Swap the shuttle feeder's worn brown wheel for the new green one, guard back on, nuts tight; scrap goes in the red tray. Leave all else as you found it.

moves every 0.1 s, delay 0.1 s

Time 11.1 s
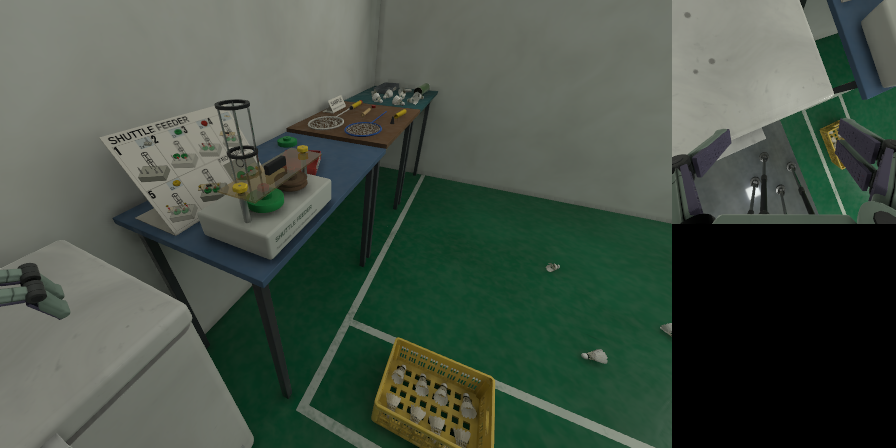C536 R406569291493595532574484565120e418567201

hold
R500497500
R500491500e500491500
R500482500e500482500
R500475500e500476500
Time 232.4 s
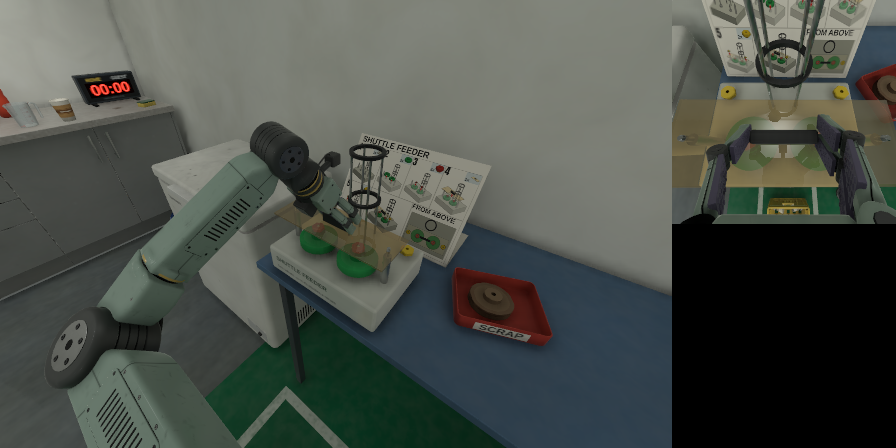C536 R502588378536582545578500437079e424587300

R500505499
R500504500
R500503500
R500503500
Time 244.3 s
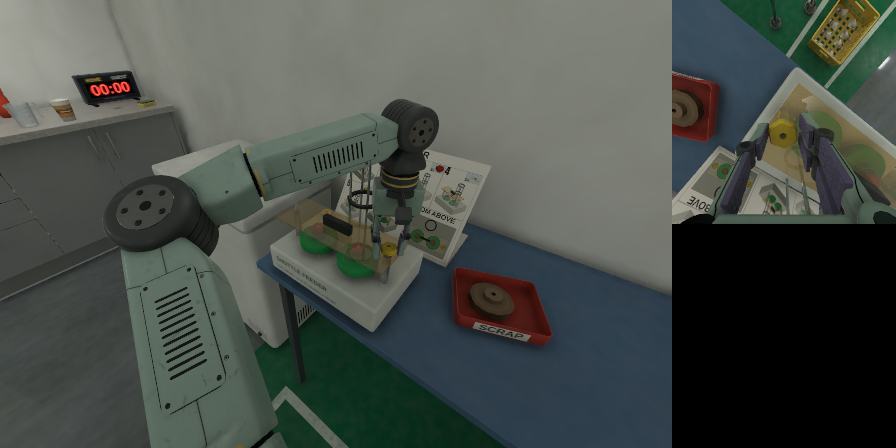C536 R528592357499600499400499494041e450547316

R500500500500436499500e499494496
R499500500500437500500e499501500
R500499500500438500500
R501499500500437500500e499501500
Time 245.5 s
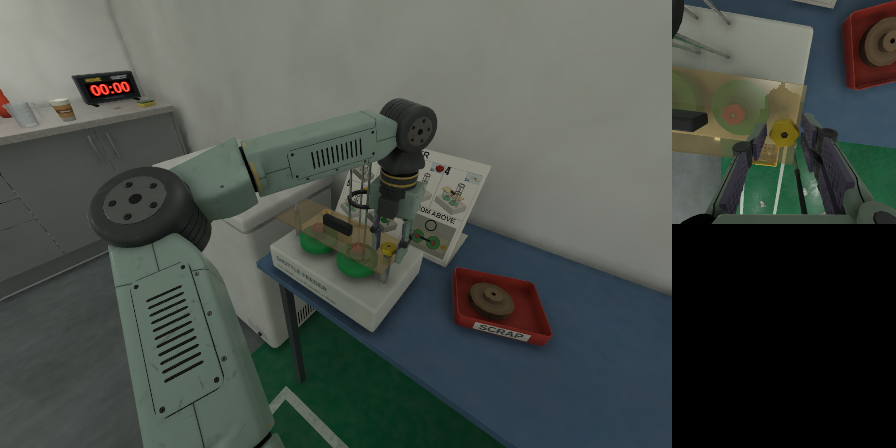C536 R529591357501600500590499456044e449544315

R500500500500534500500
R500500500500555500500
R500500500500561500500
R500500500500562500500
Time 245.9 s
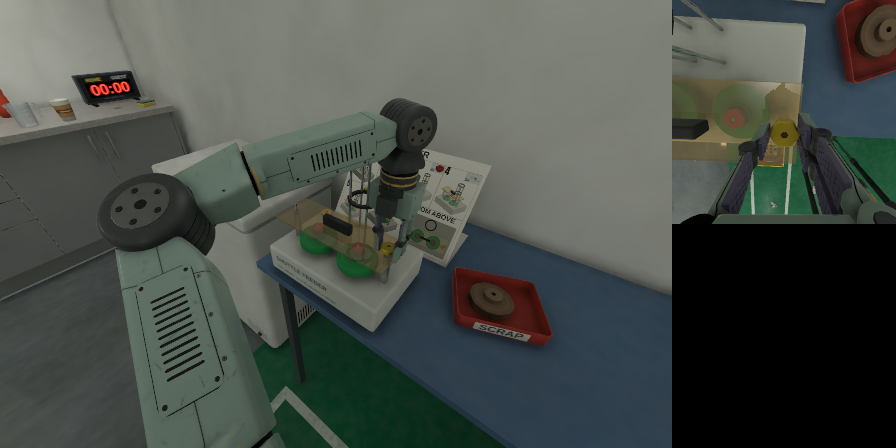C536 R529591357501600500574499432034e449548316

R500500500500562500500e500507503
R500500500500562500500
R500500499501563500500e499499499
R500500499500562499500e499501500
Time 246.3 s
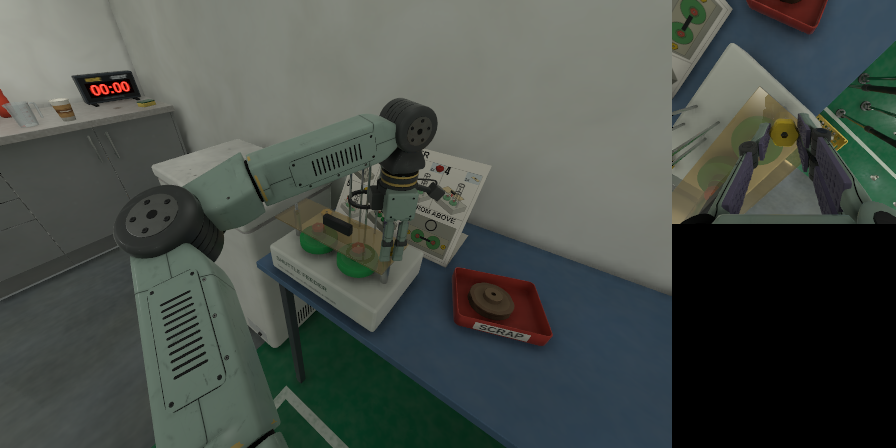C536 R529591357500600499494499400033e450553319

R500500499500563499500e499494497
R499500499501563499500
R499500499501563499500e499500499
R499500499501564499500e499501500
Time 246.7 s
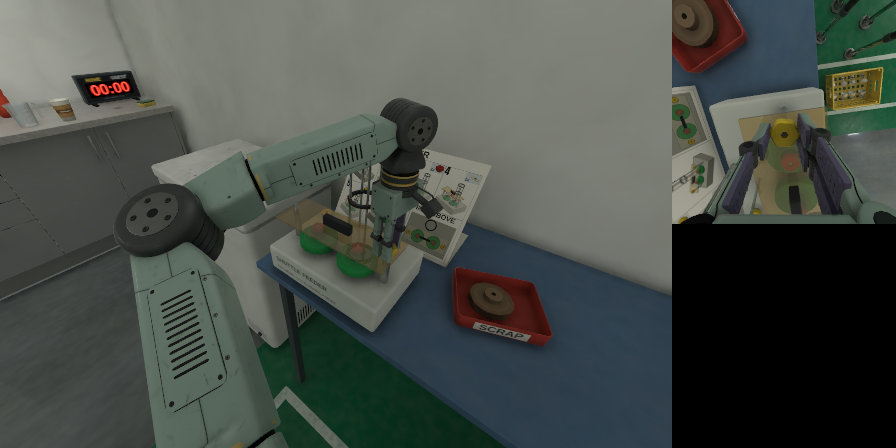C536 R529591357500600499419499441033e450552319

R499500499500561499500e498503500
R499500499500553499500e497499498
R499500499500543499500
R499500500500526499500
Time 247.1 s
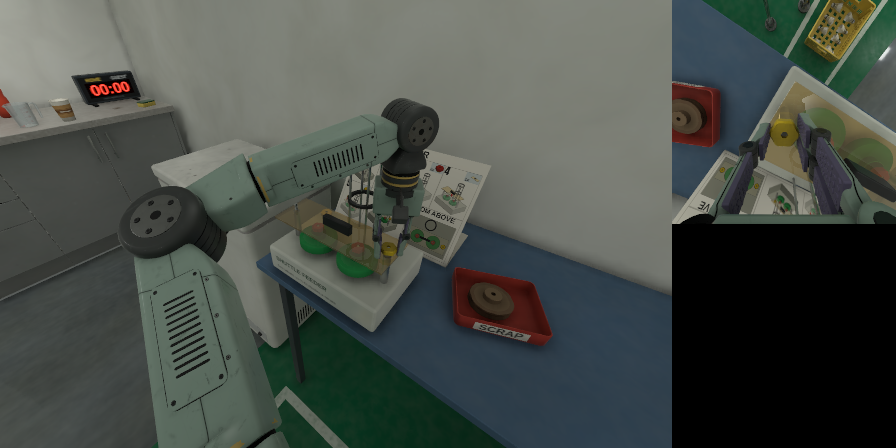C536 R529591357499600499402500521033e450552319

R499500500500510499500
hold
hold
R500500500500500500500
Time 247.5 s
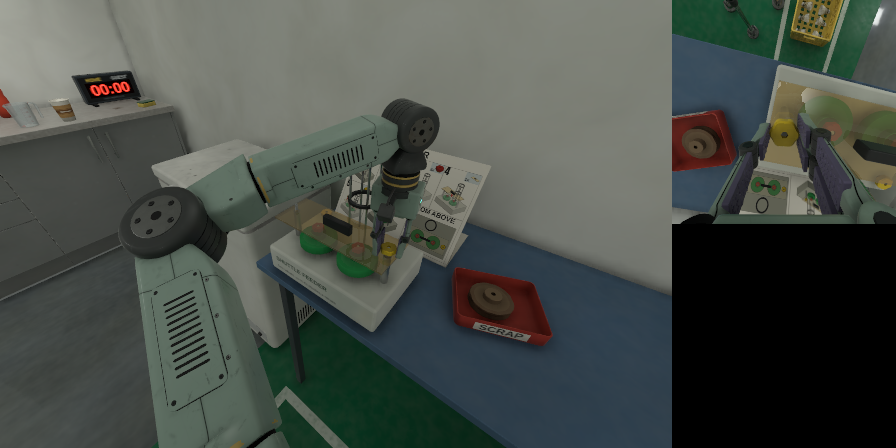C536 R529591357499600500410500544033e450553319

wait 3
R499499500500477499515
R498500500500454499511
R499500500500440499500
R500500500500439499500
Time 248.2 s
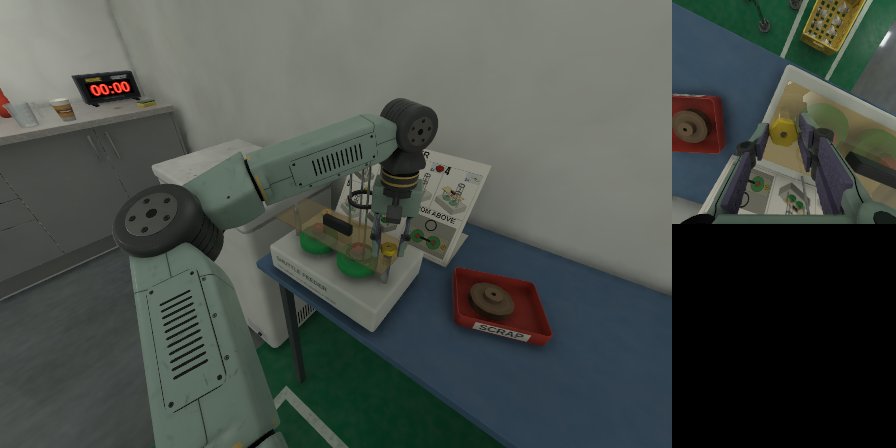C536 R529591357500600499401500515041e450551318

R500500500500438500500
R500500500500438500500e500490495
R500500499500437500500e501494497
R500500500500439500500e499501500
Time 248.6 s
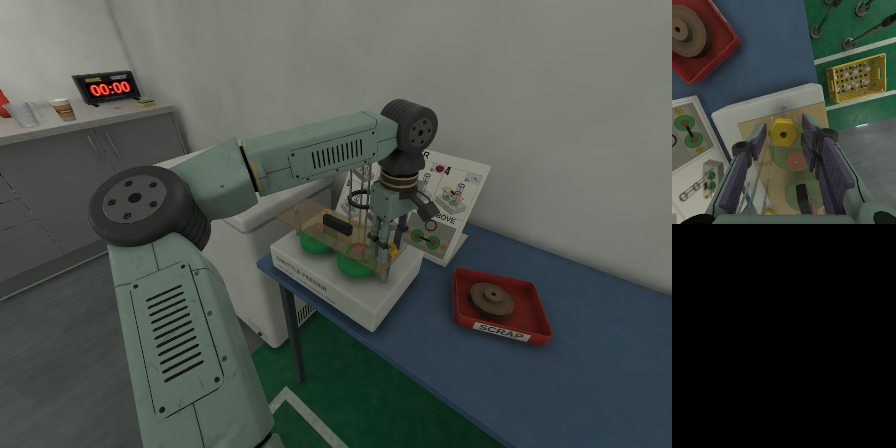C536 R529591357500600500426500433044e450544315

R500500500499438500500e500501501
R500500500499437500500e500502501
R500500500500437500500e500500500
R500499500500438500500e500499500
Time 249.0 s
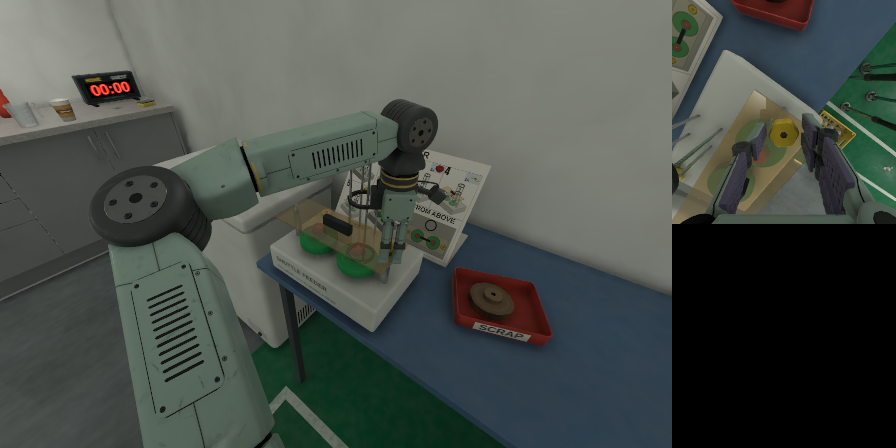C536 R529591357500600500505500400044e450544315

R500500500500438500500e500498500
R500500500500439500500e501499500
R500500500500446500500e501501501
R500500500500460500480e500507504
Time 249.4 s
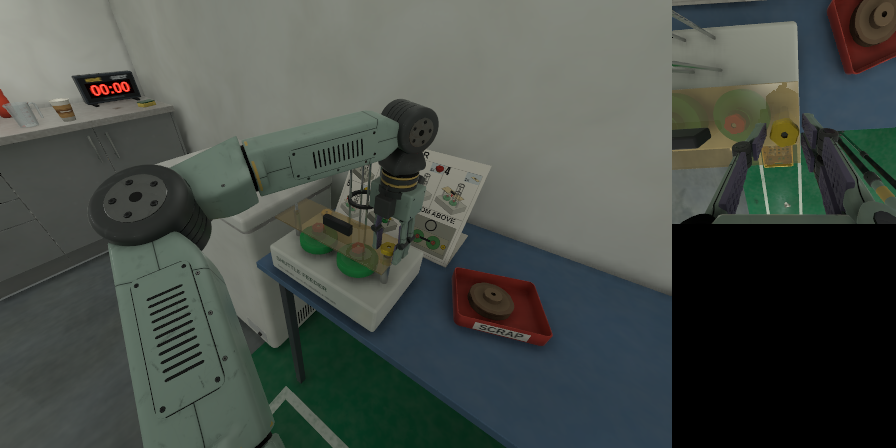C536 R529591357500600500580500440044e450544314

R500500500500497500500
R500500500500533500500
R500501500500555500500
R500501500500561500500
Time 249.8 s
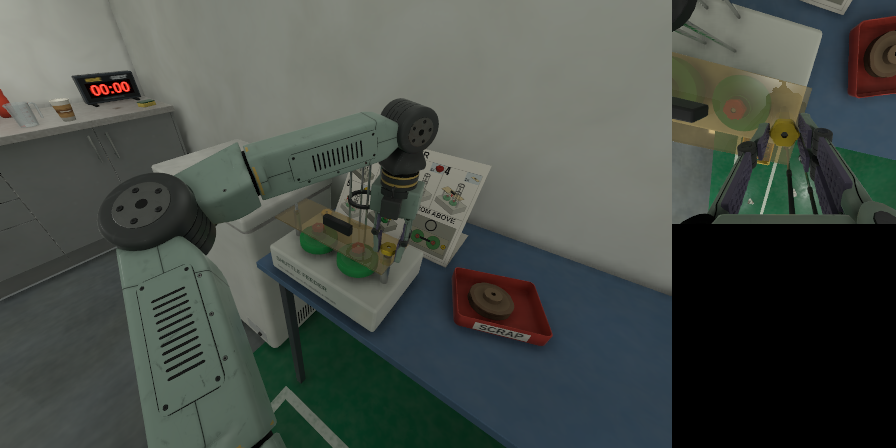C536 R529591357500600500586500450035e450548316

R500501500500563500500e500510504
R500501500500562500500e500505502
R500501500500562500500e499499499
R499501500501563500500e499501500
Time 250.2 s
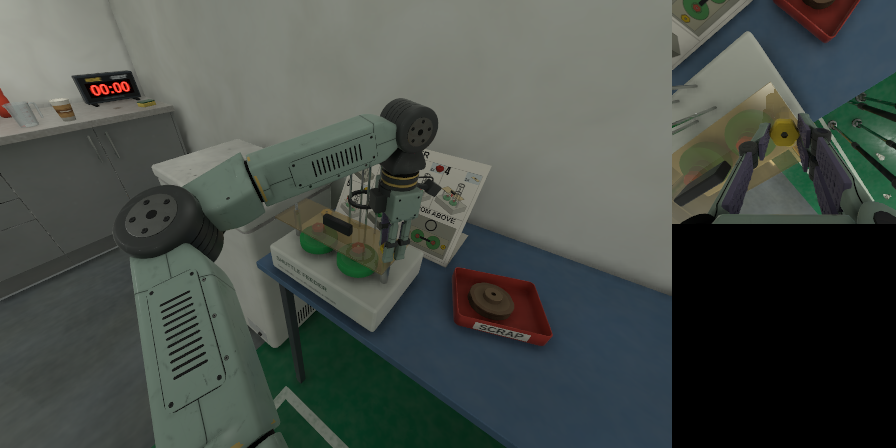C536 R529591357500600500517500402033e450552318

R499501500501563500500e499501500
R499501500501564500500e499501500
R499501499501563500500e499504501
R499501499501562499500e498500499
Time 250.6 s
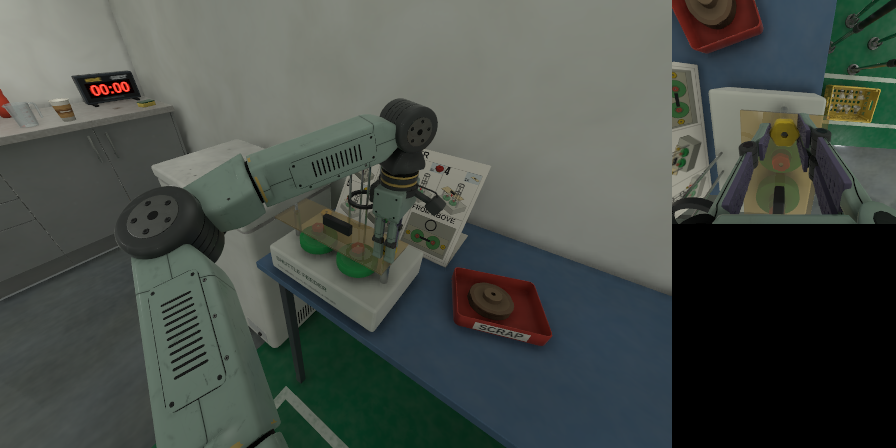C536 R529591357500600500434500425033e450552318

R499501499501562499500e498501499
R499501500501562499500e497497497
R499501500500555499500
R499501500500540499500
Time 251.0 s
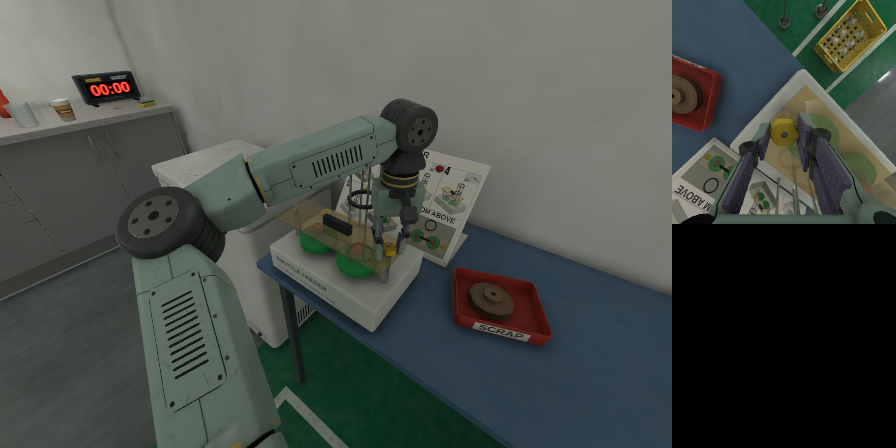C536 R529591357500600500400500503033e450552318

R499501500500504499500
R499501500500468499514
R499501500500445499511e496481490
R499500500500437499500
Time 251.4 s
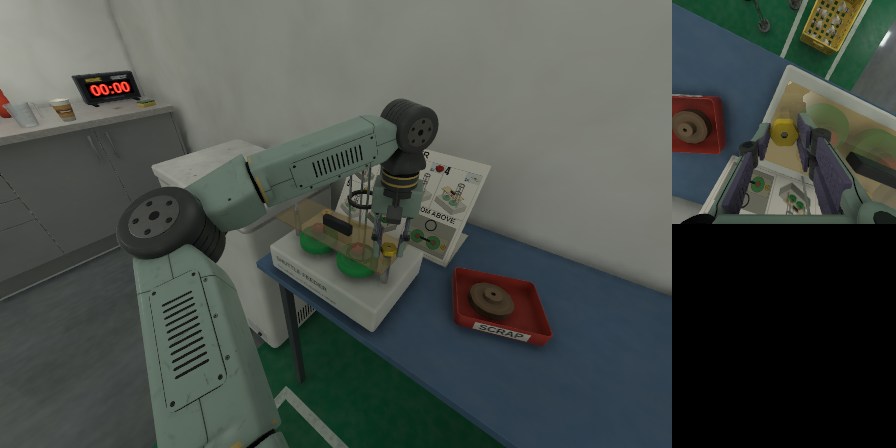C536 R529591357500600500401500516035e450552318

R500499500500437500500
R500499500500436500500e500490496
R500500500500437500500
R500500500500437499500e499501500
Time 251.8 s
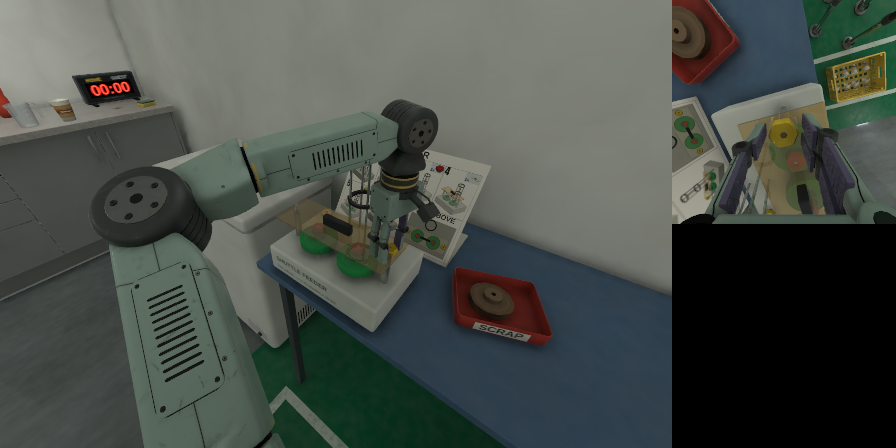C536 R528592357500600500425500434044e450544315

R500500500500438500500e500498499
R500501500499438500500e500503502
R500500500499437500500e501499500
R500500500500436500500e500504502
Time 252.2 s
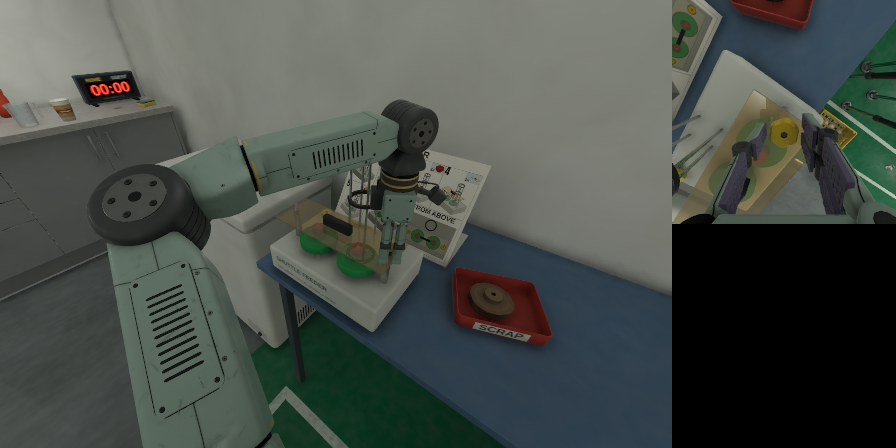C536 R529592357500600500504500400044e450544314

R500499500500436500500e500498499
R500500500500438500500e500501501
R499500500500446500500
R500500500500460500480e500500500
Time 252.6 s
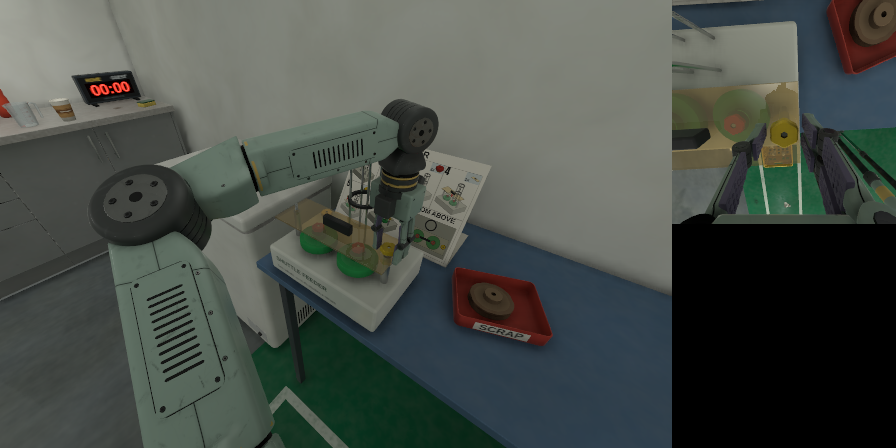C536 R529591357500600500580500440044e450544315

R500500500500497500500
R500501500500533500500
R500500500500555500500e500522510
R499500500500561500500
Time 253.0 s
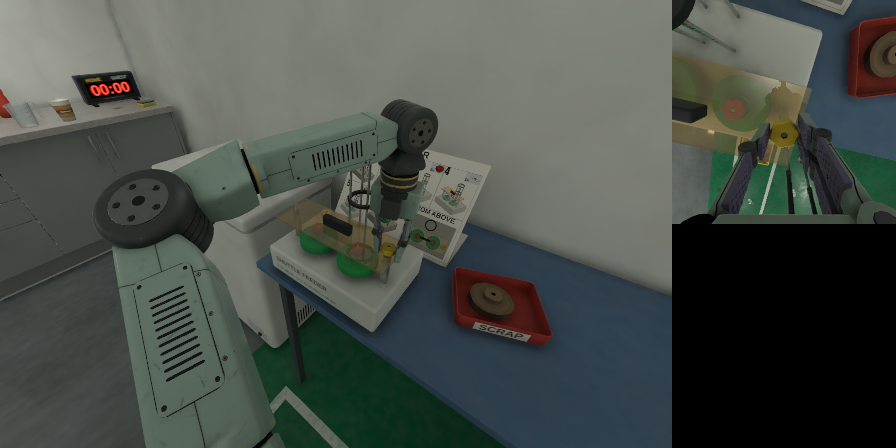C536 R529592357500600500586500450034e450546316

R500500500500563500500e500515506
R499500500501563500500e499504501
R499500500501562500500e499504501
R499500500501562500500e499499499
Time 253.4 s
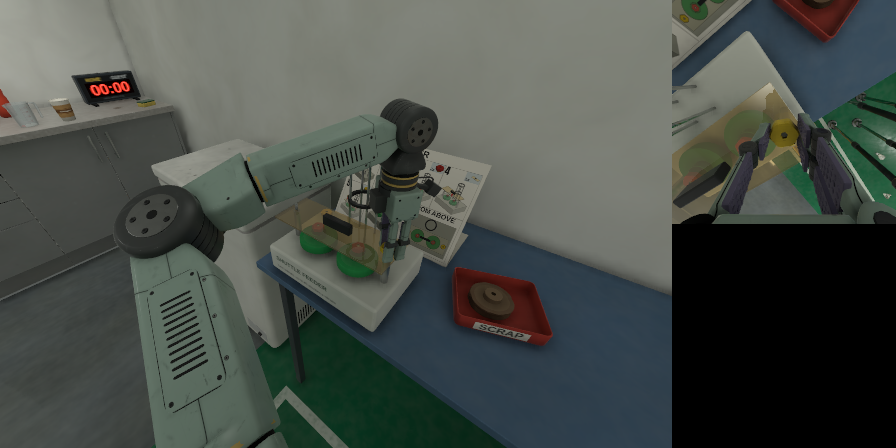C536 R529591357500600500517500401034e450552318

R499500500501562500500
R499500500501563500500e499498499
R499500500501562500500e498500499
R499500500501563499500e498495497
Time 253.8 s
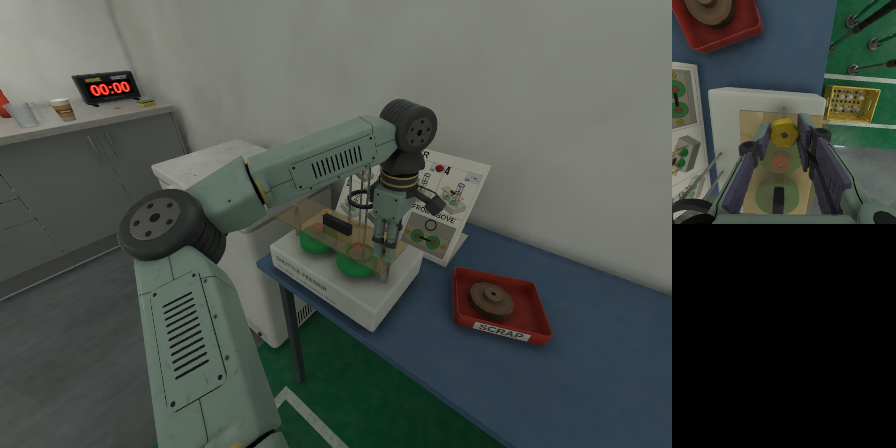C536 R529591357500600499434500425033e450553319

R499500500501563499500e498501499
R499500500501561499500e498500499
R499500500501555499500e497499498
R499500500501544499500
